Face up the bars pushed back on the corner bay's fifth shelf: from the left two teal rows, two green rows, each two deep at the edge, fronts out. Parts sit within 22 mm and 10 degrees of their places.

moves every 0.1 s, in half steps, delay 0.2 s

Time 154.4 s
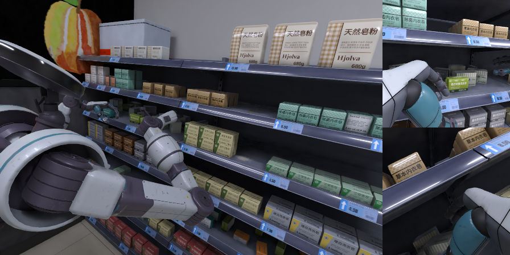C515 R473568545492529595590460519086t522505654i530612655m506612654e517624415 L380579554570570489448541425051t522477653i530407655m506406654e276640488

R509498513
R505500504500500500500
hold
R500500500
hold
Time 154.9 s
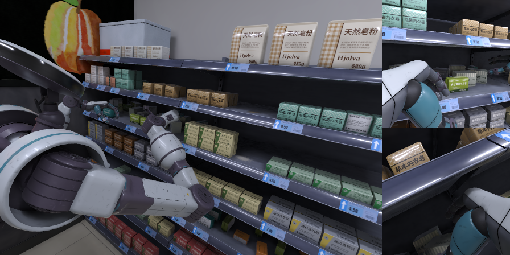C515 R475568550492531595589459521086t522505654i530612655m506612654e517622417 L380579554571570489448541425051t522477653i530407655m506406654e276640488

R507500507
R513500515499500498500
R516498526496498498500e505482507
R517496535494496499500e504476512
R514496541492496499500e501472519
R511506546489496498500e497476524
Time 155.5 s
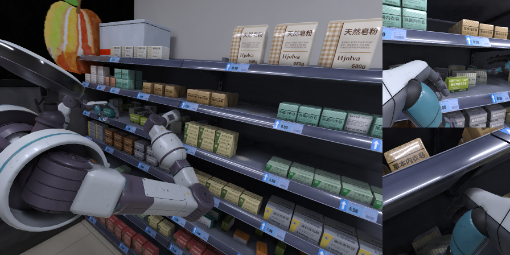C515 R477568553492532594589459522086t522505654i530612655m506612654e517621417 L380579554571570489448541425051t522477653i530407655m506406654e276640487

R509514540488498501500e497480520
R511522529488500501500
R510522518
R507520510496500501500
R503512505
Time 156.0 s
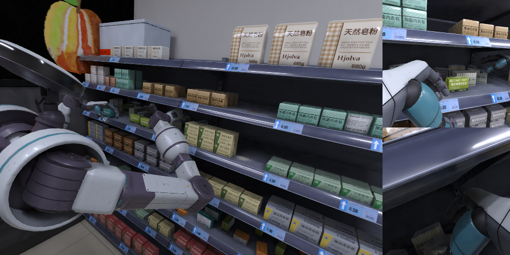C515 R480570563489540591588461527086t522505654i530612655m506612654e517615422 L380579554571570489448541425051t522477653i530407655m506406654e276640487

hold
R500500500
hold
R500500500
R501506504498500501500
R501514509
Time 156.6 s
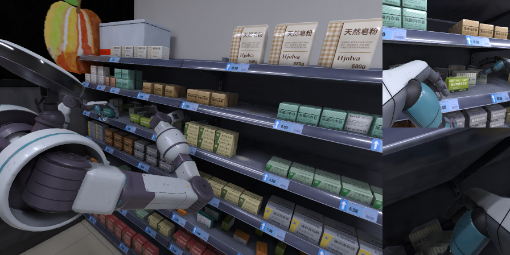C515 R481573564489542590588462528086t522505654i530612655m506612654e516616422 L380579554571570489448541425051t522477653i530407655m506406654e276640487

R501524512497504502500
R502528513495506503500
R500530514494508502500e489502512
R503528515496508501500
R499522513497506500500
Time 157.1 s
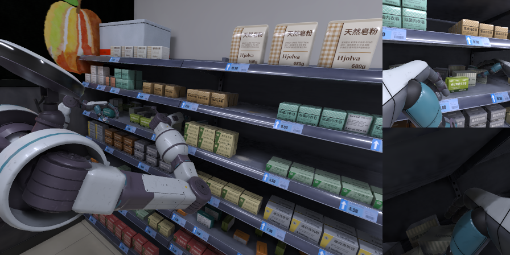C515 R481578567491544589589464527086t522505654i530612655m506612654e514617424 L380579554570570489448541425051t522477653i530407655m506406654e276640487

R495518511496502498500
R496508508
hold
hold
hold
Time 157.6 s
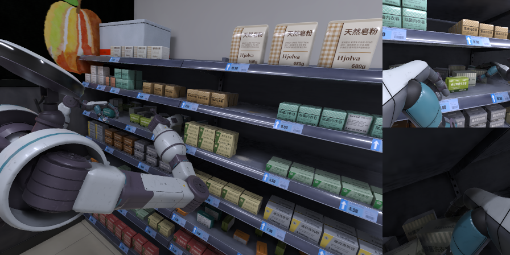C515 R481582570494547588590464525086t522505654i530612655m506612654e512618426 L380579554571570489448541425051t522477653i530407655m506406654e276640487

R500502500t500502500i500498500m500496500
R500504500t500503500i500497500m500495500
Ri500497500m500495500
R500504500t500503500i500497500m500495500
R500504500t500503500i500497500m500495500
R500504500i500496500m500495500
R500502500t500503500i500496500m500495500
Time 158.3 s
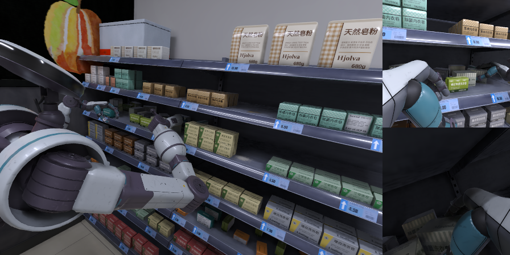C515 R481583570494547588590464525079t522507654i530608655m506606654e512618426 L380579554571570489448541425051t522477653i530407655m506406654e276640487

Rt500503500i500496500m500495500
Rt500503500i500501500m500495500
Rt500503500i500502500m500495500
Rt500504500m500499500
hold
Rt500504500m500501500
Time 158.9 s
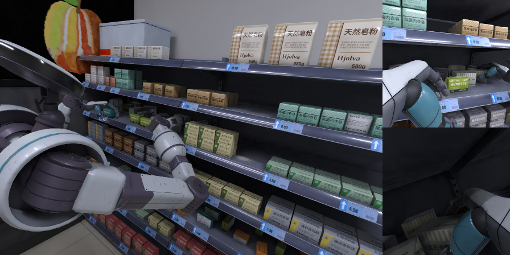C515 R481584570494547588590464525068t522513654i530607655m506597655e512619426 L381579554571570489448541425051t522477653i530407655m506406654e276640487

R500498500t500504500i500501500
R503492498502500499500t500504500
R505484497504500499500t499504500
R509480496504500499500i500498500m500498500
R508480497503500498500t500513498i500492500m500495499e509490499
R506486498t502521496i500486499m500492498e509490499
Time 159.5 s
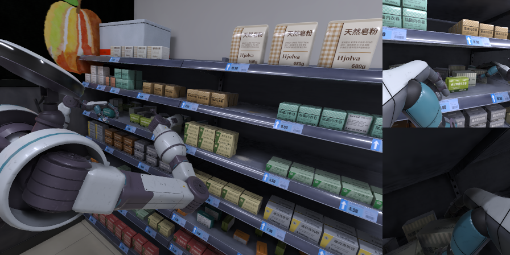C515 R481582569494545589590463525064t521518654i530608655m506598655e512619425 L380579554571570489448541425051t522477653i530407655m506406654e276640487

R502494499502500499500t502523496i500487499m500491498e503494500
Rt502524495i500486498m500487497
Rm501486497
R499498498t502524495i499488499m501485497
R503492498502500499500m502484496
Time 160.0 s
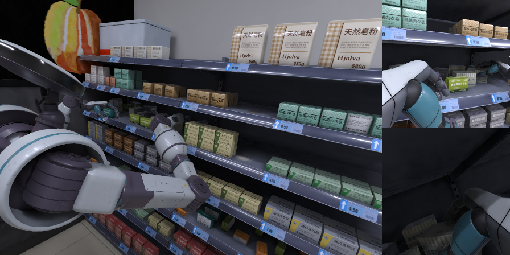C515 R482579569495544590589462524054t522523653i531598654m504598655e514617425 L380579554571570489448541425051t522477653i530407655m506406654e276640488

R509486499504500499500
R518482497509498499500
R523484498512496496500
R528490505512492499500
R528496512508490504500e515498482
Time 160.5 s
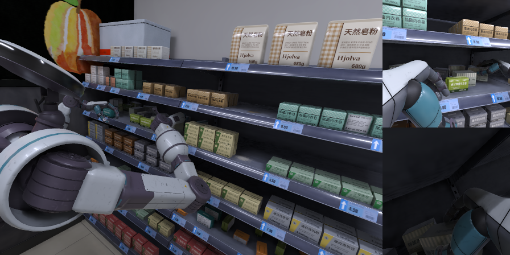C515 R485577569494541591589460523053t522523653i531596654m504597655e514617424 L380579554571570489448541425051t522477653i530407655m506406654e276640487

R520508515502490506500
R511516512495492506500
R504522509493494505500
R503514505495496503500
R501510502
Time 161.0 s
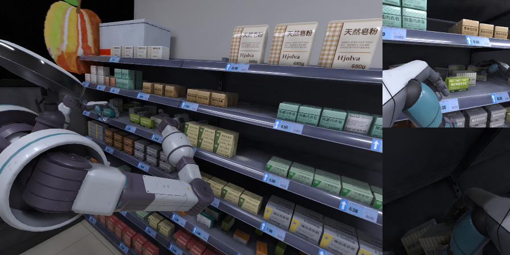C515 R489579572486539591588463529053t522523653i531596654m504597655e517617421 L381579554571570489448541425051t522477653i530407655m506406654e276640487

R500502500498500501500t500524495m502484496
R500504500
hold
Rt500518497i498494500m502488498
R501502502t500506499i499498500m501496499
R501500502t500499500i500501500m499500500
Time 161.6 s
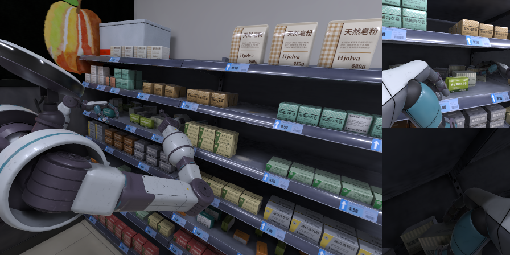C515 R489580572485540590588464531053t522523653i531596655m505597655e517618420 L380579554571570489448541425051t522477653i530407655m506406654e276640487

Rm500501500
R500498500i500501500 L503500500
R500494500502500499500t500499500i500502500m501501500 L512498499500498500500
R500490500507500495500t500498500i500504500m500502500 L522496499502494499500
R499480498511500492500t500492500i499507500m500506499e502500496 L532496497503492498500
R495470496513498491500t500488500i499508500m501507499 L542496497503488498500
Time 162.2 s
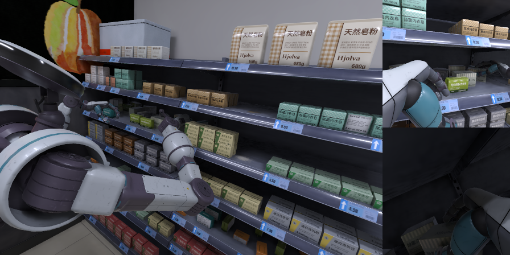C515 R489579572485539591588464530058t522520653i531598654m505600655e517617421 L382579554571570490448541425051t522477653i530407655m506406654e276640488

R489458491518498487500t500492500i499505500m501504499 L552492498505486497500
R480458485520498486500i499501500 L561492496507482495500
R470462467524500488500e495524489 L574492497508480494500e538512520
R460468447523504491500t500501500e493534483 L583492496510478493500e553520524
R455482422519510496500e490546475 L593492496513476491500e573528527
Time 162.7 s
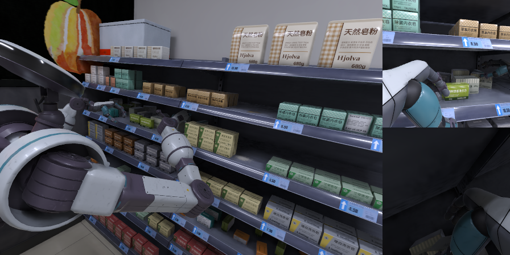C515 R486570570487528595583451525075t522510653i530606654m506606654e517619420 L394577554573568501459545421051t522477653i530407655m506406654e279639490

R453490406516512501500e489550474 L599492494516474489500e590540524
R455498395507514507500e489546474 L600492496518472487500e610550518
R459500392500514510500e491536477 L600494496520474486500
R463498392492512513500e495524482 L603494496521476485500
R469498393486508515500e501514484 L603498496525476483500
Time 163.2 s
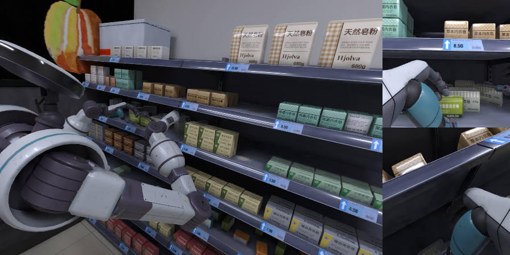C515 R476565548497516599585448511074t522511653i530605654m506606654e515629414 L418574554576559525481558421051t522477653i530407655m506406654e298647497

R480494394481504515500e510502483 L604496498527478483500
R491494396479498515500e520494476 L602498499528482485500
R506492398477492516500e532486463 L598496504527484486500
R520494400476488514500e543480446 L592496506525488490500
R541494405475484513500e553474426 L584494512520490493500
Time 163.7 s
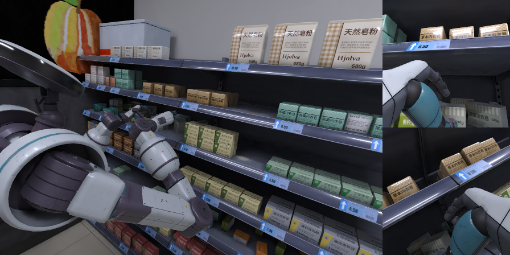C515 R470564521497528596591461514074t522511653i530605654m506606654e516632409 L443571555577540550503575434051t522477653i530407655m506406654e332661492

R556496412475482513500e558472405 L573494517514492500500
R569502420477480509500e559474385 L562498522507492503500
R575502426480480507500e555474366 L549498524503494505500
R578508426485480503500e546478350 L535504522502496506500
R576508427491480501500e536478338 L520498518501496504500
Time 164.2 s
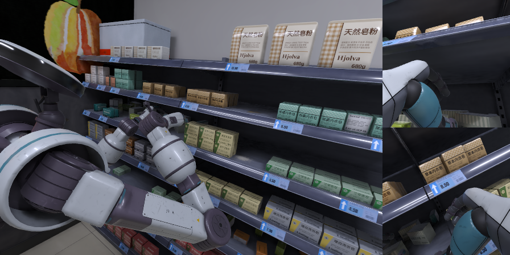C515 R482565499480545587591475533074t522511653i530605655m506606654e529626388 L462569559573532560510582444051t522477653i530407655m506406654e354665487

R572514428493480497500 L509500509
R571514431497482495500
R569514432498484494500 L500500500
R566518434497484492500
R562516439498486490500e488446350
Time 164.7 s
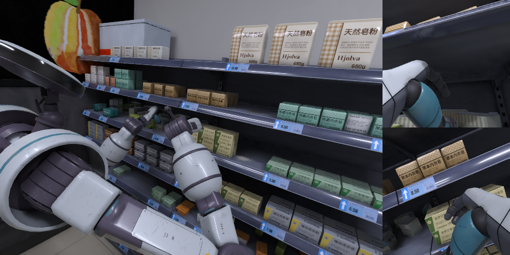C515 R500568481467551579584477550074t522511653i530605655m506606654e537621349 L465569562571533561509583445051t522477653i530407655m506406654e359663489

R557516445498488490500e485440367
R553514450498490490500
R549514456498490490500
R549512458498492490500
R549514458496492491500
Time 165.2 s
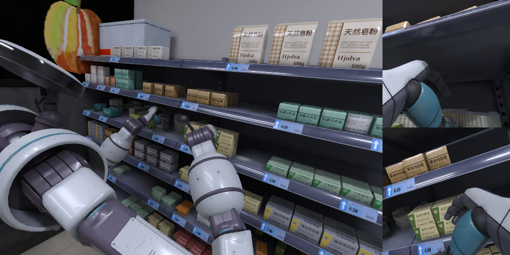C515 R515572466463556574575471559074t522511653i530605655m506606654e534608313 L465569562572533561509583445051t522477653i530407655m506406654e359663489

R552514456495492489500
R556516454495490486500
R561518448495488486500
R561518445495488486500
R560516446495488486500
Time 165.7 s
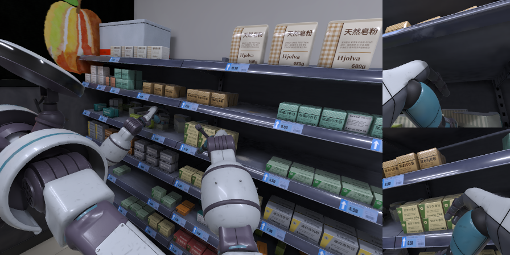C515 R528575454464562569567465566074t522511653i530605655m506606654e528603297 L465569562571533561509583445051t522477653i530407655m506406654e359663489

R552514452495490486500
R543512460496490488500
R533510467497492492500
R526508474498494494500
R521506481498496494500
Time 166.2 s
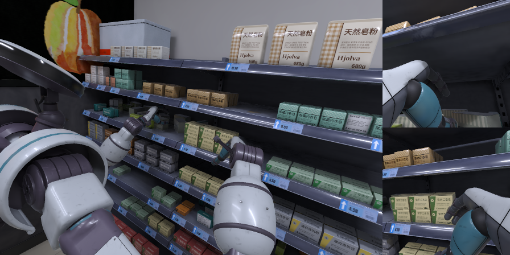C515 R541579442465568564556460573074t522511653i530605655m506606654e522614294 L465569562571533562509583445051t522477653i530407655m506406654e359663489

R510504490
hold
hold
L507500507498498504500
L516498513497496507500
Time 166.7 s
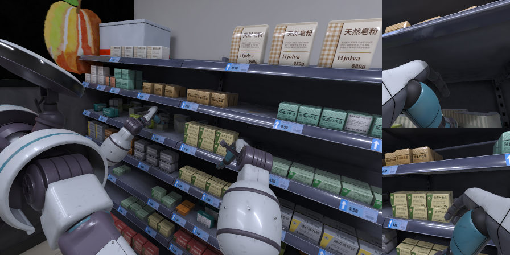C515 R545580438465570563553459574074t522511653i530605655m506606654e520617294 L465569562571533562509583445051t522477653i530407655m506406654e359663489

L520498522495494511500
L521500529491492516500
L517498535486488522500
L511498534482486527500
L504500527480486527500
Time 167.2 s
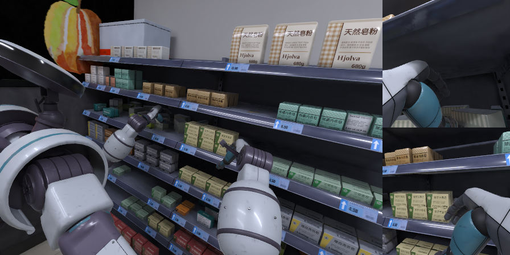C515 R545580439465570563553460574074t522511653i530605655m506606654e520617294 L469569568565542563505581441051t522477653i530407655m506406654e364659493

L497502520478488525500
L494502512479490519500e528460529
L490502507483492514500e519468523
R500500500500498500500 L484500509489496508500
L476498512
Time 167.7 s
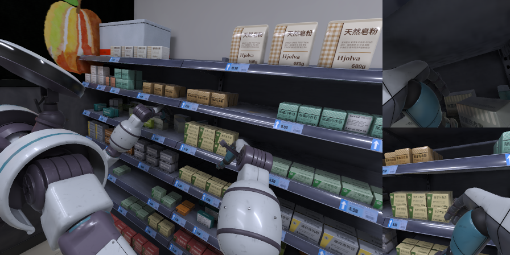C515 R545580438465570563553460574074t522511653i530605655m506606654e520617294 L469571573548564560496569428051t522477653i530407655m506406654e373648501

L470500516
L467500519
L464500522
L464500522
L468500520t498500500
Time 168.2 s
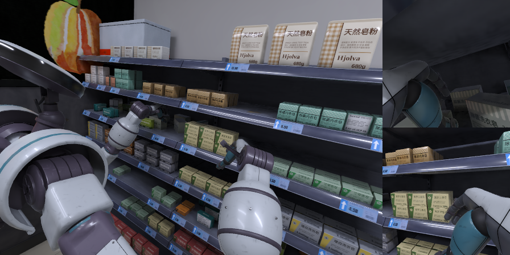C515 R545580438465570562552459575074t522511653i530605655m506606654e520617294 L462571577545568558496567426051t522478653i530407655m506406654e371646504

L473500517
hold
L500500500
hold
hold
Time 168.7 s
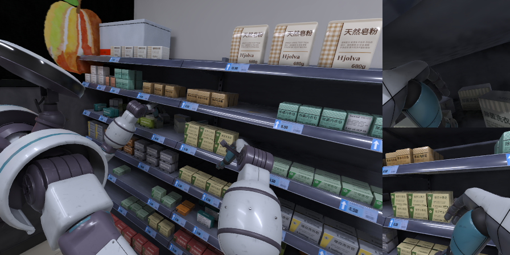C515 R545580439465570562552459575074t522511653i530605655m506606654e520617294 L456571580545568558496567426051t521478653i530407655m506406654e365646505

hold
Lt501500500
Lt501502500i500498500m500498500
L503494500503500498500t501504500i500495500m500495500
L504486502508500497500t500504500m500496500
L505478504509500496500e493496505
L503478505511500495500
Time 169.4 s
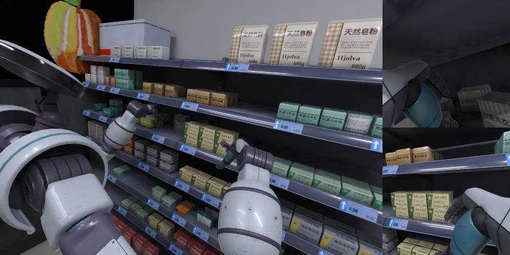C515 R545580439465570562552460575074t522511653i530605655m506606654e520617294 L457570580546566559496568427057t521480653i530403655m506403654e366646505

L503488498510500493500
R500500500 L504506488506500491500
L506518477505500487500
L501522467507500483500
L493522456511500480500
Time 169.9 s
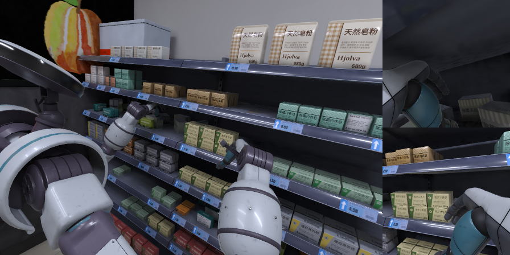C515 R545580439465570562552460575074t522511653i530605655m506606654e520617294 L458568579550559563500573432060t521482653i530402655m506402654e365647504

L480518448511500478500
L463512443510500476500e469560439
L441506444509500474500e459558438
L417502451509498474500e451556437
L402502464508496473500e445554436
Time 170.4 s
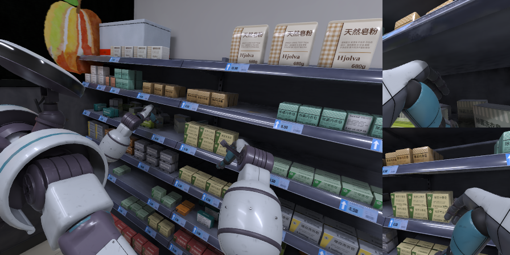C515 R545580438465570562552460575074t522511653i530605655m506606654e520617294 L453571567560543568515577438060t521482653i530402655m506402654e361661491

L390498489506494474500e443542447
L384496513504492475500e443530457
L383494535504490478500e447520469
L383494553502488479500e452512477
L384494562502488479500e456508487
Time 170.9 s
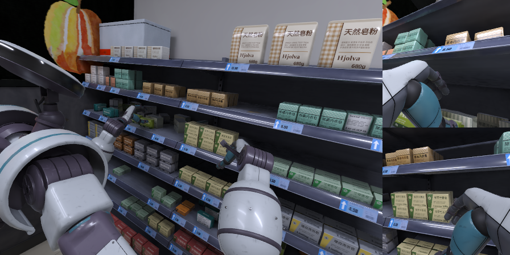C515 R545580438465570562552459575074t522511653i530605655m506606654e520617294 L427570563565525572534575443060t521482653i530402655m506402654e348673476

L385494566502490482500e458504493
L387492569502490482500e463498499
L390490573500492483500
L391492574500492483500
L392492576499492484500
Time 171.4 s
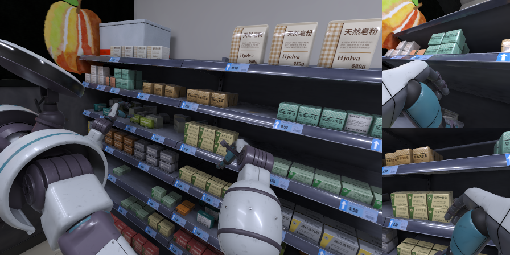C515 R545580438465570562552459575074t522511653i530605655m506606654e520617294 L398567579562513577551568447060t521482653i530402655m506402654e335674474

L394492575497492485500e466484521
L394490575498492487500e462480526
L394490575496492488500e463476528
L395490576495492486500e467474530
L396490575494492487500
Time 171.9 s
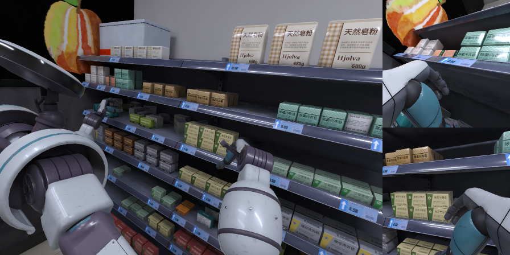C515 R545580438465570562552459575074t522511653i530605655m506606654e520617294 L371565599559507580562560449060t521482653i530402655m506402654e325671478

L397494577493492490500
L399494578493492493500
L401496582492492496500e458458537
L407498583492490499500e456454538
L410500585491490501500
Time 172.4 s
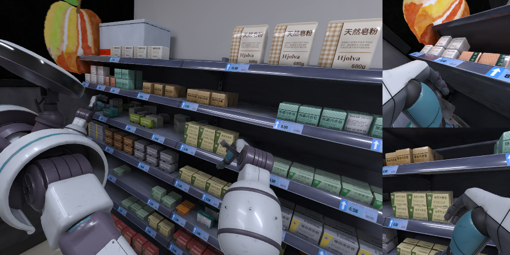C515 R545580438465570562552459575074t522511653i530605655m506606654e520617294 L345563619556507583569551449060t521482653i530402655m506402654e315663486

L420502588491490504500
L427502591490490507500
L441508597488490511500
L454514605488490514500
L473518612487492516500e494428558
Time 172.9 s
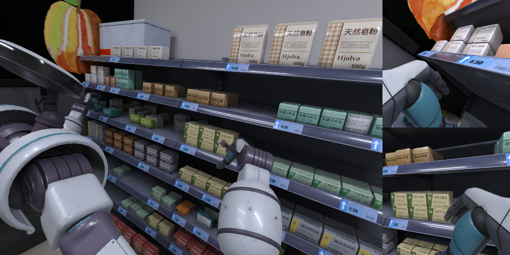C515 R545580438465570562552459575074t522511653i530605655m506606654e520617294 L324564642549515586572549451060t521482653i530402655m506402654e304649497

L492520613486492515500e508426560
L504518607485492513500
L511516600485494510500
L514512586484494509500
L517510573483494504500
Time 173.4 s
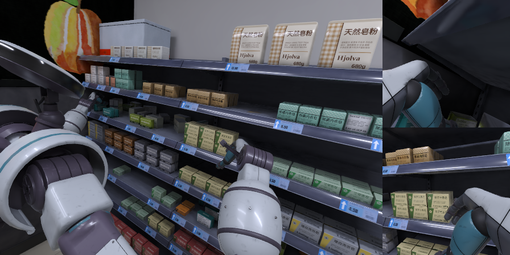C515 R545580439465570562552460575074t522511653i530605655m506606654e520617294 L319568670541530586569552449060t521482653i530402655m506402654e303631511

L516508557484494501500
L513508547483496500500
L510508535484496499500
L507504524489496498500
L506504513
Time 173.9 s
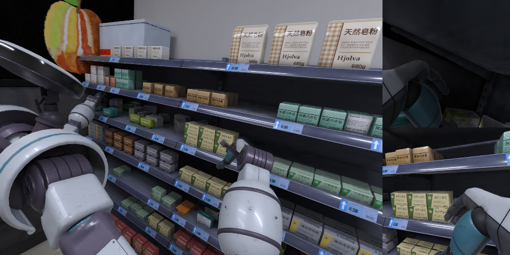C515 R545580439465570562552460575074t522511653i530605655m506606654e520617294 L321571686538543582570545445060t521482653i530402655m506402654e313615523

hold
L503500500498500501500
L502500499
hold
L501500502
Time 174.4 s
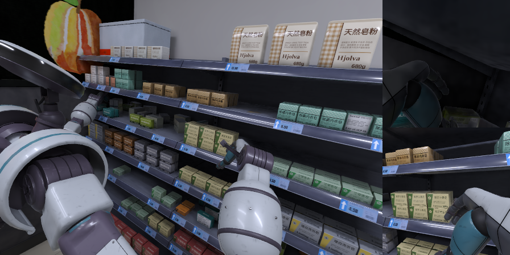C515 R545580438465570562552460575074t522511653i530605655m506606654e520617294 L322572688537546581571543444060t521482653i530402655m506402654e316611526

L503494505501502502500
L507490510502506503500
L510488518504506502500
L510494525502506499500
L506506530495504496500
